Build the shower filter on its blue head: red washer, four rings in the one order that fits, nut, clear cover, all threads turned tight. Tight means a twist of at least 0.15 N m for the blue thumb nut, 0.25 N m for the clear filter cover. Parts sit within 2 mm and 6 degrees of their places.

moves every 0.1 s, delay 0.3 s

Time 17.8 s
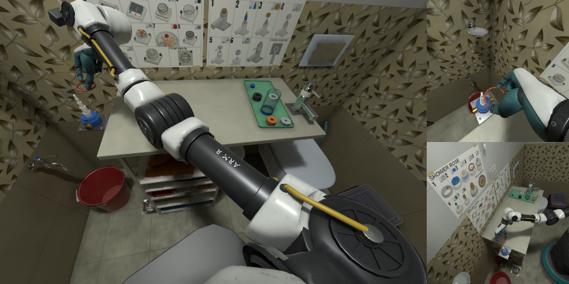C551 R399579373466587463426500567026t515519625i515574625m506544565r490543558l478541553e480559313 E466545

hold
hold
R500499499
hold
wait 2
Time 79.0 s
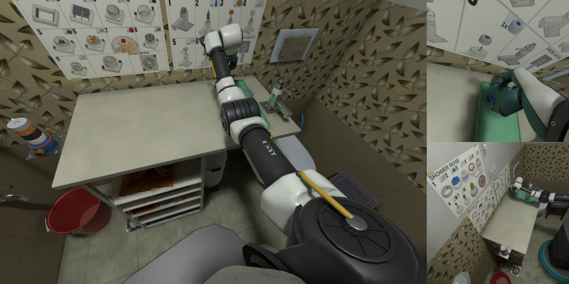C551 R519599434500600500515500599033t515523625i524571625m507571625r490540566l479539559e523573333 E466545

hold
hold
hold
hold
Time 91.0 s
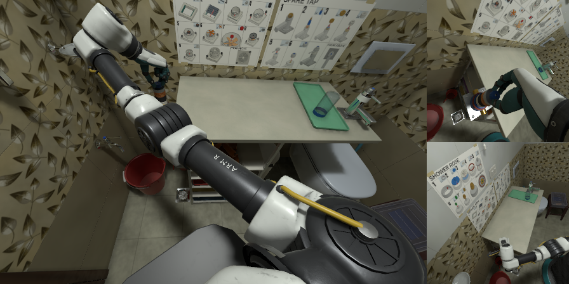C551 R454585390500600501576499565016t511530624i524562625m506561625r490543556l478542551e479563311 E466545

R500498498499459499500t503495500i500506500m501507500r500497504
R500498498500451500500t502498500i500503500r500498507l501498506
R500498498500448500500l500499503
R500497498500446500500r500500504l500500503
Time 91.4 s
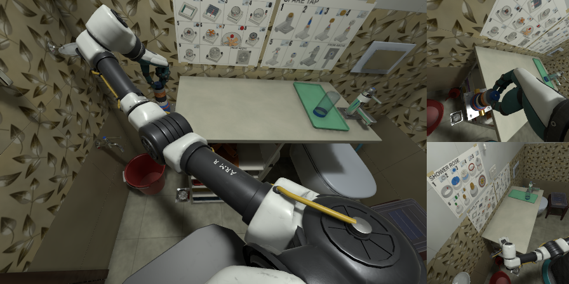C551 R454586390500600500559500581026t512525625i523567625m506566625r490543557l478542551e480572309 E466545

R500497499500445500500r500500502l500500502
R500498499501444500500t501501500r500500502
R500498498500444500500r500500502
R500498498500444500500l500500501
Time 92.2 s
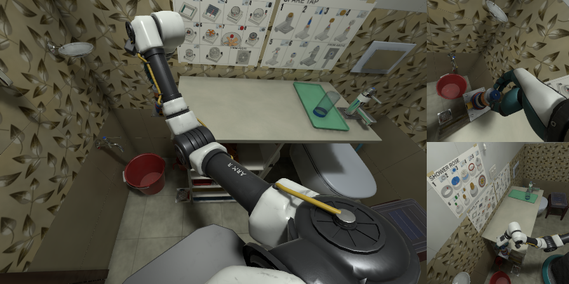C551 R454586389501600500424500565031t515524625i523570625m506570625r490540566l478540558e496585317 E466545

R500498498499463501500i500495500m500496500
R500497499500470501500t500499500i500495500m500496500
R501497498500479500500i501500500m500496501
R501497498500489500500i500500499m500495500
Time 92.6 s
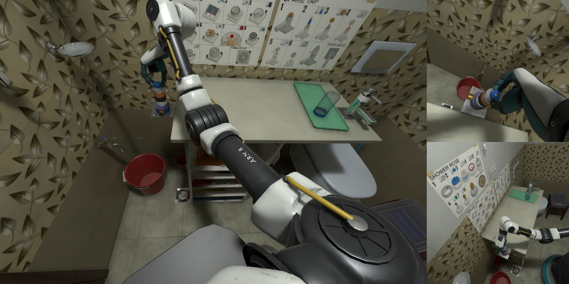C551 R454586389501600500400501492022t515528625i523565625m506566625r490540566l479539559e502567327 E466545

R501498497t500507499i499495499m500498499
Rt501517495i498490497m500494496r500500498l500500498
Rt502525491i498486496m499490494r500500497
Rt502525491i498486496m499488495l501500497
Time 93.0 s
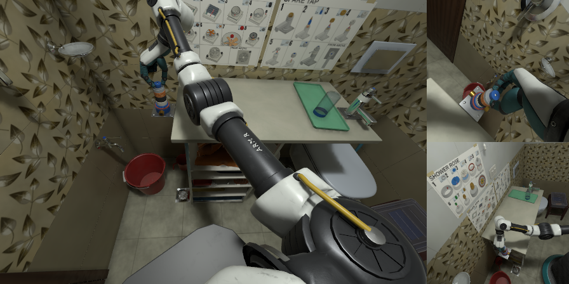C551 R454585389500600500405500468021t515527625i524564626m506563626r490540566l479539559e501557329 E466545

R500498498500507499500t502518494i498488496m500491496r500500497l501501497
R500498498500515499500t502518494r500500497
R500498498501524500500t502519494r500500497l500500498
R501498498501531500500t502520493m499490496r500500497l500500498
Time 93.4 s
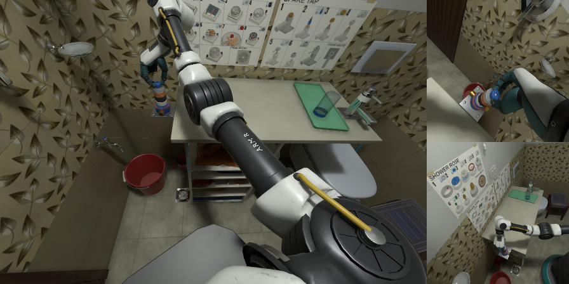C551 R454585389500600500405500468017t515531624i524563626m506562625r490540564l479539557e501558328 E466545

R501498498501538500500t503521493i498488496l500500498
R500498498500544500500t503523491i498486495m499489495r500501497l500501498
R500498498500548500500t504526490i498485495m500488495l500501498
R500498498500550500500
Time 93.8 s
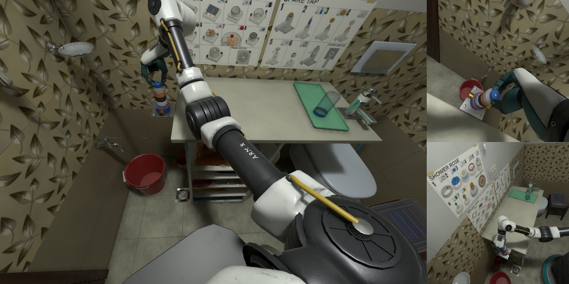C551 R454585389501600500400501504017t514531624i524563625m506563625r490540560l479540554e502575325 E466545

R500498498501551500500i497485494r499501498l500501499
R500498498501551500500m500488494l500501499
R500498498500551499500
R500498499500551499500r500502499
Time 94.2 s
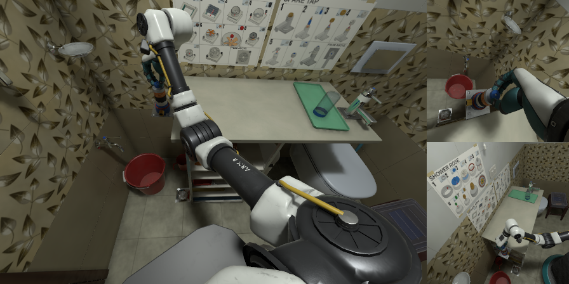C551 R454585389500600500419500558016t514531624i525562625m506562625r490541557l479541552e498584318 E466545

R500498499500550499500
R500498499500550499500
R500498499500551499500
R501498499501550500500
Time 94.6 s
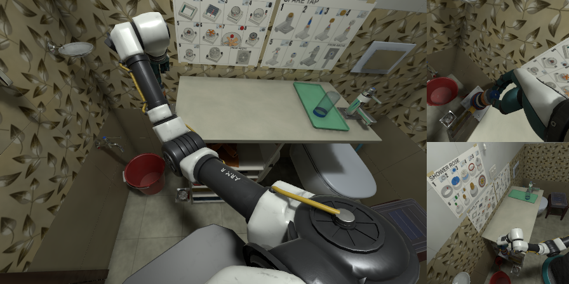C551 R454586389500600500477500597016t514531624i525562625m506562625r490542556l478542551e487586310 E466545

R501498499501546500500
R501498499501539500500t505526489m499488495
R501498499500528500500t503516495i498491497m499493497
Rt501503500i500498500m500499500
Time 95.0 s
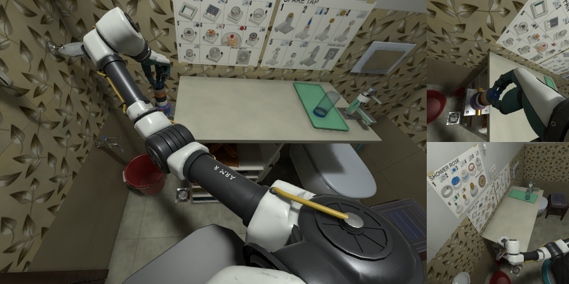C551 R454586389500600500545500589016t514531624i525562625m506562625r490543556l478542551e481576308 E466545

R502498499500498500500t500498500i500502500m501502500
R501498498500486500500t500497500i500504500m501504500
R500499498500475500500t500495499i500507500m500508500r500499501l500499501
R500499498500463500500t500495499i499507500r500499502
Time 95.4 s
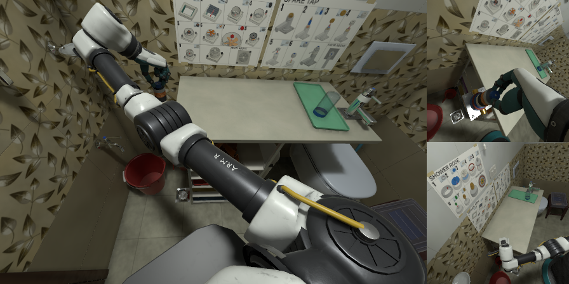C551 R454585389501600500576499565018t514529625i525562625m506562625r490543556l478542551e479564311 E466545

R500499498500454500500t500496500i499504500r500498506l501498505
R500498499500449500500t500499500m500501500r500499504l501499504
R500498499500446500500r500499507
R500498498500445500500r500499505l501498503
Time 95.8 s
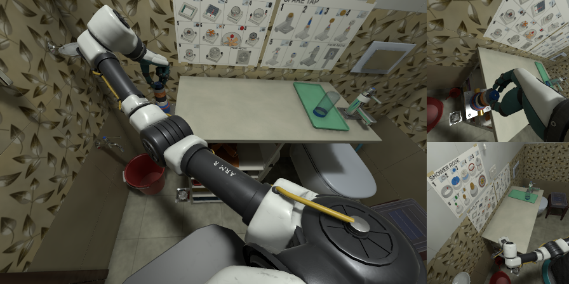C551 R454586389501600500545500589031t515524624i525569625m506569625r490542557l478541552e481578308 E466545

R500498498500445500500l501499503
R500498499500444500500
R500498499500444500500r500500501
R500498498499444500500l500500501
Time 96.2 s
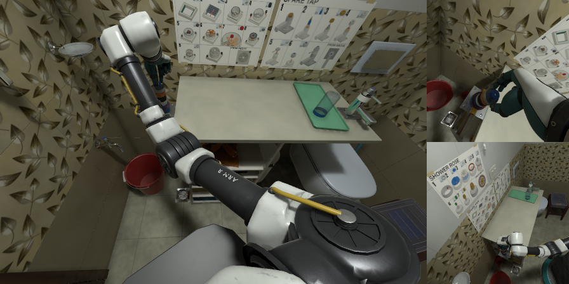C551 R454586389501600500472500596032t515523624i524570625m506570625r490540565l479539557e489586311 E466545

R500498498499445500500t500504500i500496500m500496500l500500501
R500498498499448500500
R500498498499451500500i500496500m500496500
R500497498499458501500t500503500i500496500m500496500
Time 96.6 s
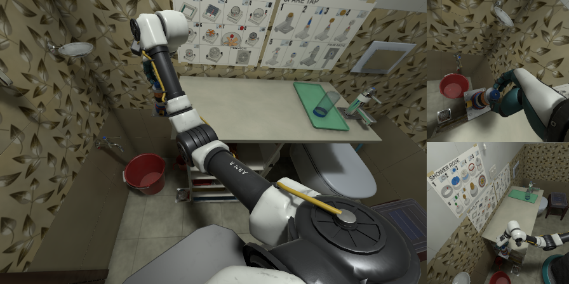C551 R454586389501600501418501557032t515523624i524570625m506570625r490540566l479539558e497584319 E466545

R500497498500466501500t500503500i499496500m500499500
R501498498500474500500i499496500m500501500
R501498498500484500500t500499500i499500500m500500501
Rt500507499i499496499m500496499r500500499
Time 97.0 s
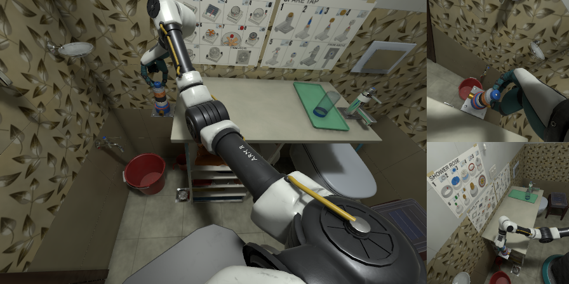C551 R454586389501600500401501486022t515528624i524564625m506565625r490540566l479539559e502566328 E466545

Rt501516495i499491497m500491497r500500497l500501498
Rt502524492i499487496m499488495l501500497
Rt501517494i499490496m499491496r500500497l501500497
R500498498500503500500t501517495i498489497m499490497r500500497l501501498
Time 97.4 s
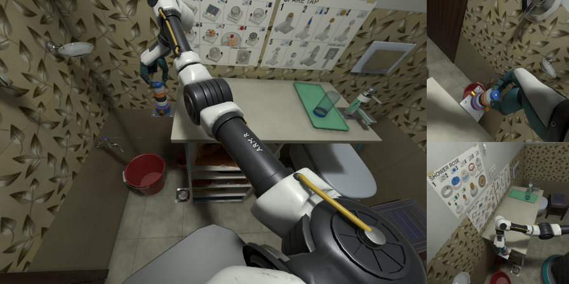C551 R454585389500600500406500467021t515529624i523564626m506565626r490540566l479539559e501557329 E466545

R500498498500511500500r500500497l500500498
R500498498501520500500t501519494i498489497m500490496r500500497l500500498
R500498498501528500500t502522492i498487496m500489495r500500497l500500498
R500498498500534500500t502524491i498486495m500488494l500501498
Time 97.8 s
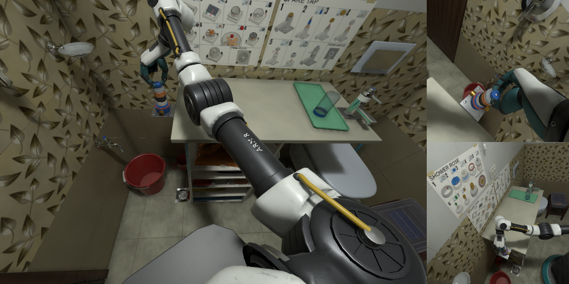C551 R454586389500600500405500469018t516531624i524563625m506563625r490540562l479539556e501558329 E466545

R500498499500541500500t502526490i498486495m500487494r500501497l500501498
R500498499500547500500
R500498499500550500500l500501499
R501499499500551500500r499501499l500501499
